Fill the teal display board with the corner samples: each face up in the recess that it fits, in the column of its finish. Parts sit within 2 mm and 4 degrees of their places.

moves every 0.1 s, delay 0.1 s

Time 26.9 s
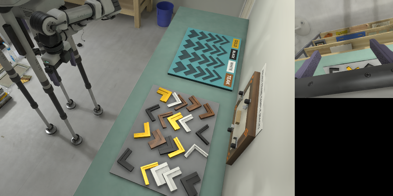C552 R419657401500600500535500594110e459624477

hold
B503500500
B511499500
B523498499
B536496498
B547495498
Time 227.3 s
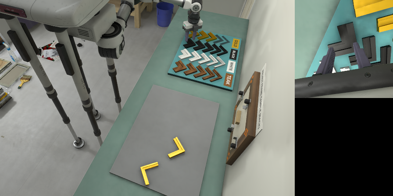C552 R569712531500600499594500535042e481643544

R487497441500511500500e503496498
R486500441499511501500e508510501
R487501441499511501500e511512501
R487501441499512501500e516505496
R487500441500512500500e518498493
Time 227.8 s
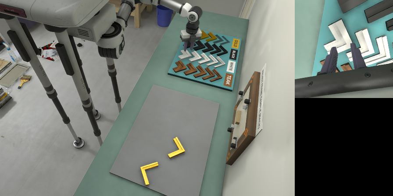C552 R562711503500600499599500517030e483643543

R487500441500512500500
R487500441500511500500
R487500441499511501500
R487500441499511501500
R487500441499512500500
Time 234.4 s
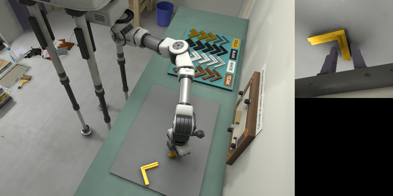C552 R533722345499600501539501408030e538656433

hold
hold
R500500500500500500479
R500500500
hold
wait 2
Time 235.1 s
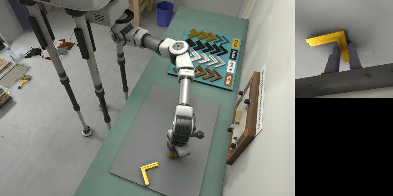C552 R533723345499600501539501408018e538657433

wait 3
R500493500
R500486502
R504478509
R508477520
R515482535
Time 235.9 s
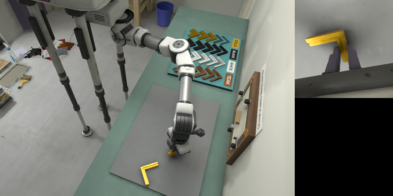C552 R533718346499600501539501408017e538654435

R520489547
R524495554
R524498555
R524500555
R524500555
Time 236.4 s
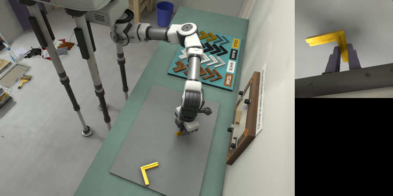C552 R543712368499600500539500408017e550648457

R525500555
R524501555
R524501555
R524500555e502499553
R524500555501499500500e499500553
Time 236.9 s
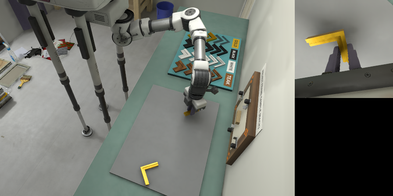C552 R555712395499600500539500408017e555645485

R524500555e496500552
R524500555e493500551
R524500555e491502549
R524501555
R524500555
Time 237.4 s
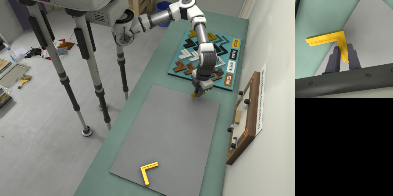C552 R567712423499600500540500408017e553645511

R524500555
R524500555
R524500555
R524500555
R524500555
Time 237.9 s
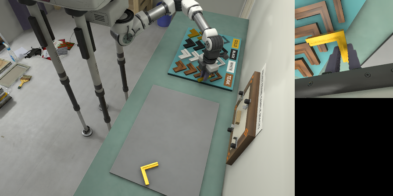C552 R579712450499600500540500408017e545646533

R524500555
R524500555
R524500555
R524500555e483508522
R524500555
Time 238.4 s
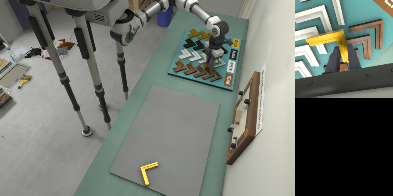C552 R591712478499600500540500408017e535648547

R523500555
R524499555
R524499555500500499500
R524500555
R523501555
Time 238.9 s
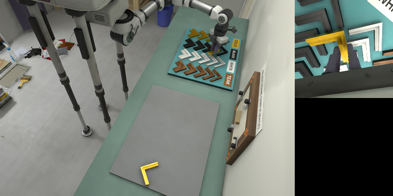C552 R602712503499600500540500408017e529651555

R523501554
R523501552
R521503549
R518506541
R514508532
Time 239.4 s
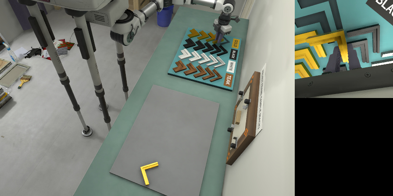C552 R614713532499600499540499408017e528654556

R509510519
R504511509
R501508503
hold
hold
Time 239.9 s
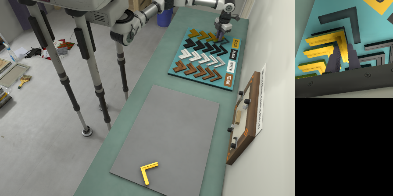C552 R618718541499600499540500408017e530657556

hold
R501504499
R502507499
R501509500
R500507501
R500506501
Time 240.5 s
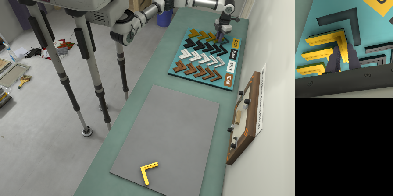C552 R619720541500600499540500408017e530659555

R500505500
R500505500
hold
hold
R500501500500500500510
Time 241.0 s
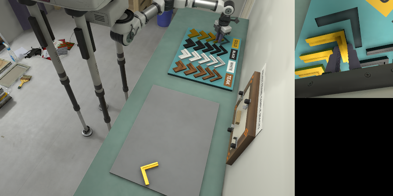C552 R619722541500600499540500408017e530659556

R500501500500500500507
hold
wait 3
R500497500
R500491500
R498483496
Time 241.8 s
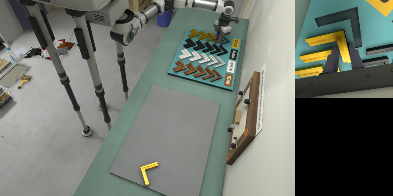C552 R619721541499600499540500408024e530659556

R493476488
R486476474
R479482460
R475490451500501501503
R473496448500501501500
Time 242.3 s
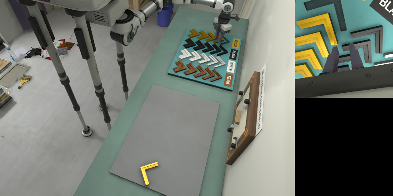C552 R612711530500600500540500408024e528653557

R472499447
R472500447500501500500e500496499
R472500447e503498497
R472500447
R472501447499501501500
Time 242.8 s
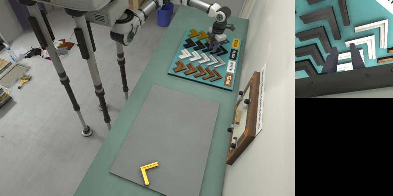C552 R598710503500600501539500408027e526650557

R472501447
R472501447
R472500447500501500500
R472500447
R472500447500501500500
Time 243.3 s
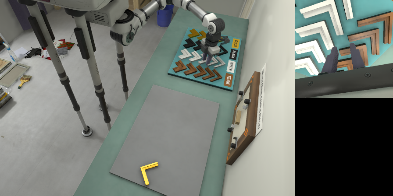C552 R584711477500600501537501407027e532647551

R472500447
R472500447
R471500447499501500500
R471500448
R472499448500501500500e521499462
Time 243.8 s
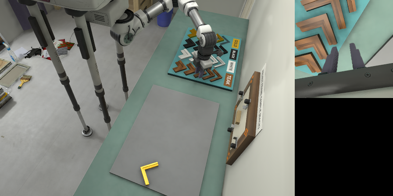C552 R570711451500600500536500407027e542643537

R472500447e521500458
R472500447500501500500e519499454
R472500447e515495454
R472500447499501500500e513497451
R472500447
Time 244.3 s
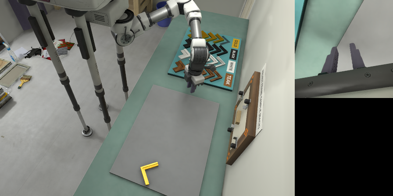C552 R556711424500600501535501406027e551642515

R472500448500501500500
R472499448500501500500
R472499447
R472500447499501500500
R472500448
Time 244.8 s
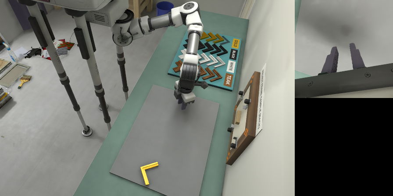C552 R542710398500600501534501406027e554641488

R472500448499501500500
R471499448
R471500447500501500500
R472499447
R472500447499501500500
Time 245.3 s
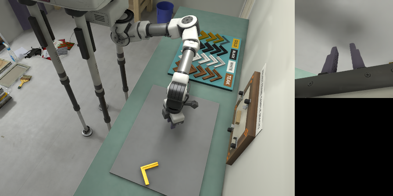C552 R528711372499600501532502405027e549642461

R472500448499501500500
R471500448
R472501449
R474502451499501499500
R477504457
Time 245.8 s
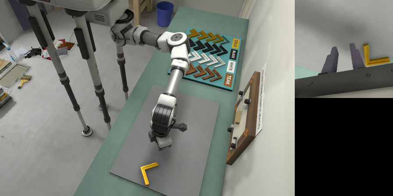C552 R513711346499600502531502405027e536647434

R481506464499501500500
R486507472499501500500
R491507481
R495504489
R498502496
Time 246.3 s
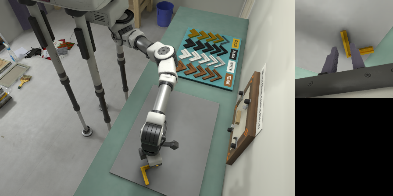C552 R506714331500600501529501404027e522652419

hold
hold
hold
R501505499
R501511499
R501516499
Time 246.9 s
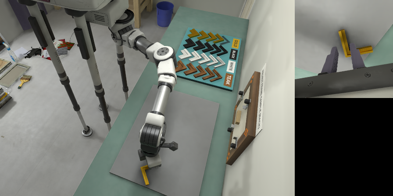C552 R505715331500600501529501404027e521653418

R500517500
R500515500500499500500
R500511500
R500506500
hold
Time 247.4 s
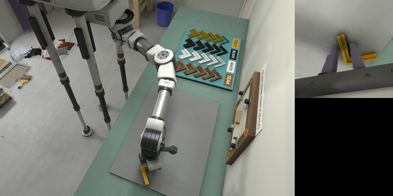C552 R506722330500600501530501405027e521656418

hold
R500500500500500500480
hold
hold
hold
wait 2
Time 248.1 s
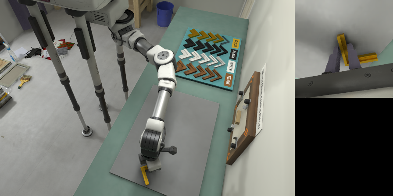C552 R505723330500600501530501405014e521657418

hold
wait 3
R500493500
R501486501
R505478508500502500500
R510477517500505500500
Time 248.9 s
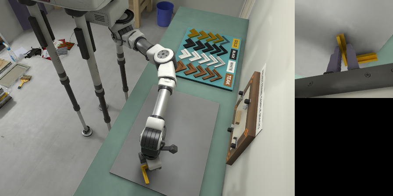C552 R506719331500600501530501405013e521655418

R519481531501511500500
R525488542501516500500
R529494548501520500500
R530498550501521500500
R530500550501521500500e534498548
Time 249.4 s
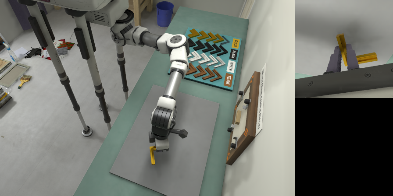C552 R517712349500600501506501400013e535648433

R530501550501521500500
R530501550501521500500
R530501550501521500500
R529500549501521501500
R529501549501520501500
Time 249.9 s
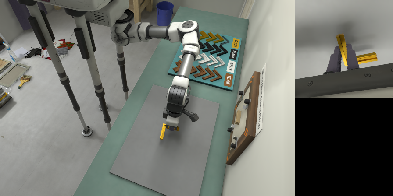C552 R531712374501600501470501405013e550647458

R530501549501520500500
R530500550500521500500
R529500550500521500500
R529500550501521500500
R530500549501520500500
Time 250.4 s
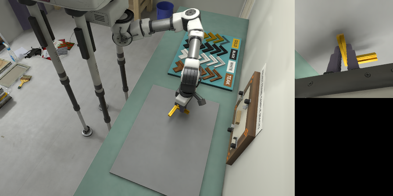C552 R546712398501600500438500421013e556647484

R530501549501521500500
R529501550500521500500
R529500550500521500500e493510549
R530500549500520500500
R530500549501521500500
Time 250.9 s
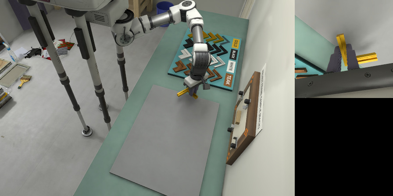C552 R561712423501600499415501448013e555650510

R529500549501521500500
R529500550501521500500
R530501550500521500500
R530500549500521500500
R529500549500521500500
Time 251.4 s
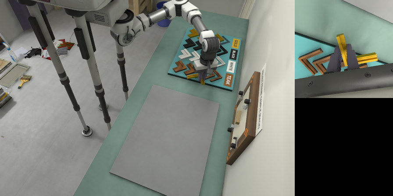C552 R576712448501600499402501482013e548654531

R529500549501521500500
R529500550501521500500
R530500550500521500500
R530499549500521500500
R529500549500521500500
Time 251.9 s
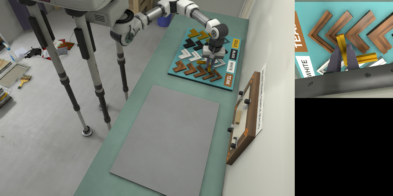C552 R589712470501600499401501514013e539657545

R529500549501521500500
R529500550501521500500
R529499549501521500500
R529499549500521500500
R529500550500521500500
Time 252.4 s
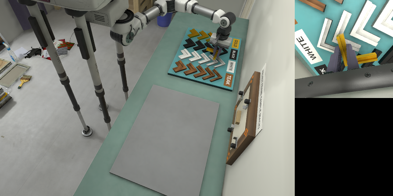C552 R605712497499600499414500551013e534660552

R529500550500521499500
R530500549501521499500
R530500548501521499500
R528501547501521500500
R526503544501521500500
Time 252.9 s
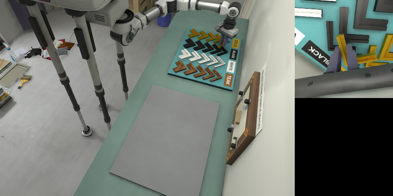C552 R620712522499600499438501578013e535661551

R522506537501518500500
R518509529501515500500
R511511518500509499500
R505511508500505499500
R501507502
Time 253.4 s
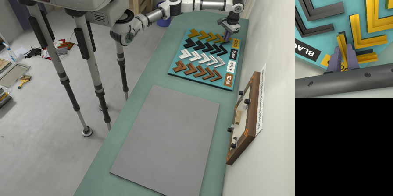C552 R628716537499600499459501591013e540663546

hold
hold
hold
R500504500
R500508499500500501500
R500510499
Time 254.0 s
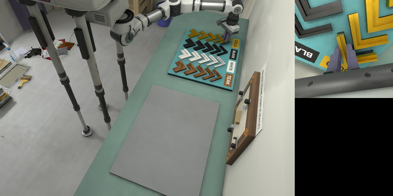C552 R628718537499600499460501592013e540664546

R500508499
R500506500
R500505501
hold
hold
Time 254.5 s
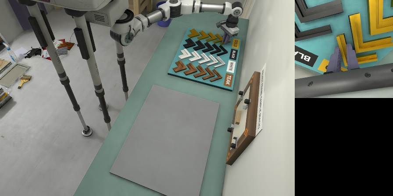C552 R628722537498600499460500592013e540666546

hold
R501501500500500500510
R501501500500500500507
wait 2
R500497500
R500491500
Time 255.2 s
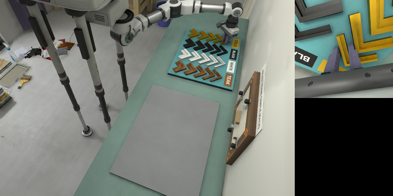C552 R629722537498600499460500592020e540666546

R499481500
R499471499
R497462498500500500540
R496454497500500500540
R494452497500500500540
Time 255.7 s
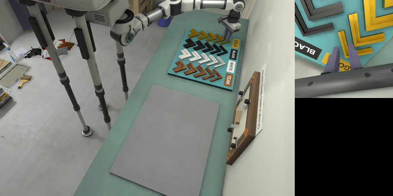C552 R628711537498600499460500592020e540661545

R493454497500500500540
R494463497500500500540
R496474498500500500540
R497486499500500500540
R499494500500500500540
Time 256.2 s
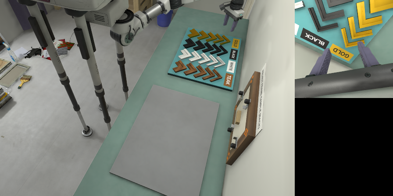C552 R625691535499600499460500592060e539650544

R500499500500500500540
R500500500500500500532
hold
hold
hold
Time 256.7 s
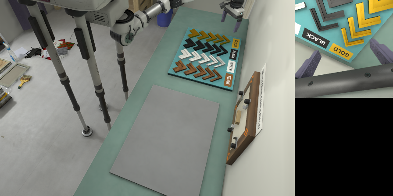C552 R625690535499600499460500592110e538650544

hold
hold
hold
hold
hold
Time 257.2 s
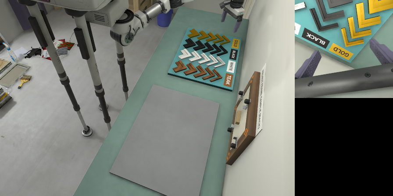C552 R625690535499600499460500592110e538650544

hold
hold
hold
hold
hold
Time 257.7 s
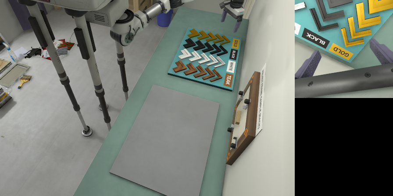C552 R625690535499600499460500592110e538650544

done
